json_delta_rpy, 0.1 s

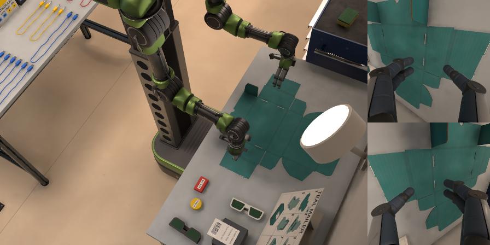R 437 -202 101, 0 47 -88, 0 88 47, 59, tips 0 -38 146, 12 38 147, -12 38 147. L 438 189 102, 0 -47 -88, 0 88 -47, 59, tips 0 39 146, 12 -38 147, -12 -38 147. Base. Camera 821 -954 1832, -34 37 -86, 85 51 -12

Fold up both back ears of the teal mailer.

{"right": {"position": {"x": 6.7, "y": -10.3, "z": 0.7}}, "left": {"position": {"x": 6.7, "y": 10.9, "z": 1.0}}}
